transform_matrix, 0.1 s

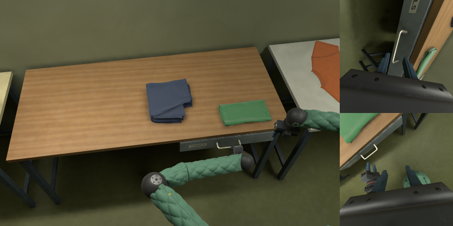R 714 -104 335, 16 4 -99, -34 -93 -9, 50. L 777 91 119, 70 0 -71, 71 0 70, 36. Base. Camera -48 547 1656, 60 -7 -80, -13 -99 -2
right matrix: 0.926 -0.344 0.157 0.714 -0.354 -0.934 0.040 -0.104 0.133 -0.093 -0.987 0.335; gripper: 0.050
left matrix: -0.002 0.712 0.702 0.777 1.000 0.001 0.001 0.091 0.000 0.702 -0.712 0.119; gripper: 0.036
base: 0.000 0.000 0.000

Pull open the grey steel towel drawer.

right matrix: 0.968 -0.229 0.099 0.734 -0.233 -0.972 0.033 -0.098 0.089 -0.055 -0.995 0.345
left matrix: -0.003 0.712 0.702 0.793 1.000 0.003 0.001 0.089 -0.001 0.702 -0.712 0.105
